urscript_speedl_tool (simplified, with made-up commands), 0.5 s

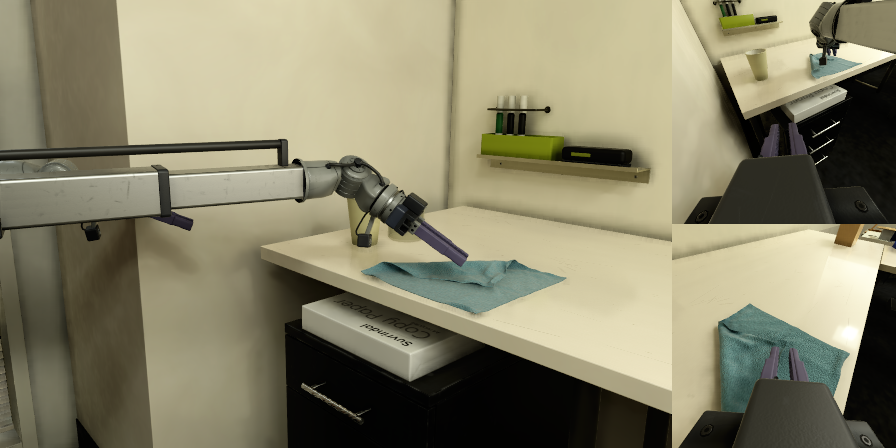R 214 274 962, 79 55 -28, -34 0 -94, 14. L -291 239 1085, 89 41 22, 23 0 -97, 13. Camera 1068, 0 22 98, 100 0 0

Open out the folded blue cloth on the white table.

right: speedl(in_tool([-0.028, -0.022, 0.052, -0.25, -0.28, 0.19]), a=5)
right: rq_move(160)
left: speedl(in_tool([0.000, 0.000, 0.000, 0.00, 0.00, 0.00]), a=5)
left: rq_move(213)
